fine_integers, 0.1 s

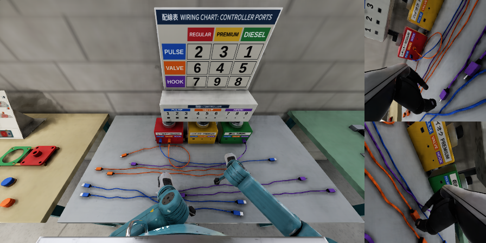R 394 -268 30, 0 -43 -90, 100 -1 0, 10, tips 16 29 124, 16 66 125, 7 43 74. L 282 98 62, -3 42 -91, -100 -7 0, 16, tips 16 -25 124, 15 -69 125, 7 -44 74. Base. Head 0 46. Camera 119 0 662, 69 0 -72, 0 -100 0
39429,-26807,3010,19889,19627,-4417,1029,1554,2947,12359,1583,6611,12476,666,4341,7363,28236,9837,6153,-20492,19209,4594,1588,1563,-2541,12430,1514,-6893,12525,670,-4364,7389,0,0,0,-5,8026

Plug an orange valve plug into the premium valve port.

39428,-26793,1604,19941,19690,-4343,202,1654,3847,12159,1683,5711,12276,666,4341,7163,28235,9845,6154,-20493,19209,4594,1545,1613,-2600,12430,1505,-6851,12518,662,-4291,7355,0,1,0,-2,8023
